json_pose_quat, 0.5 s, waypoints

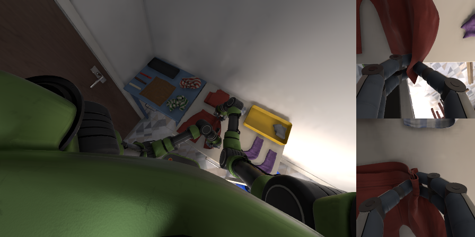R 550 -183 833, -6 -22 -97, -26 -94 22, 1, tips 0 -11 145, 12 7 147, -12 7 146. L 303 -163 888, -6 -21 -98, -25 -94 22, 0, tips 0 4 144, 12 -9 146, -12 -9 146. Base. Camera 89 17 1710, 37 12 -92, 31 -95 0
{"right": {"position": [0.550, -0.183, 0.833], "rotation": [0.111, 0.985, -0.132, -0.016], "gripper": 0.001, "thumb": [0.000, -0.011, 0.145], "index": [0.012, 0.007, 0.147], "middle": [-0.012, 0.007, 0.146]}, "left": {"position": [0.303, -0.163, 0.888], "rotation": [0.108, 0.986, -0.127, -0.017], "gripper": 0.000, "thumb": [0.000, 0.004, 0.144], "index": [0.012, -0.009, 0.146], "middle": [-0.012, -0.009, 0.146]}, "base": [0.000, 0.000, 0.000]}

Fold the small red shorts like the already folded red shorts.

{"right": {"position": [0.559, -0.151, 0.846], "rotation": [0.170, 0.977, -0.131, -0.022], "gripper": 0.000, "thumb": [0.000, 0.019, 0.127], "index": [0.012, -0.018, 0.133], "middle": [-0.012, -0.017, 0.134]}, "left": {"position": [0.320, -0.095, 0.913], "rotation": [0.169, 0.977, -0.126, -0.024], "thumb": [0.000, -0.025, 0.125], "index": [0.012, 0.015, 0.134], "middle": [-0.012, 0.015, 0.134]}}
